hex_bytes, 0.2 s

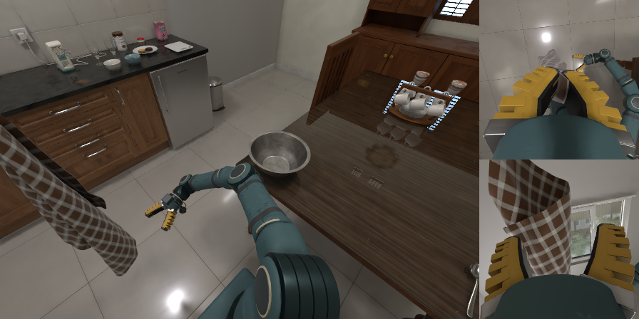R -332 762 394, -57 18 -81, 82 0 -57, 71. L -476 146 324, -18 93 33, 87 -1 50, 0. Head -45 46. Camera 1504, 0 72 70, 100 0 0

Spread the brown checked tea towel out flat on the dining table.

80080080080080080030E800800800800800800FF2800800
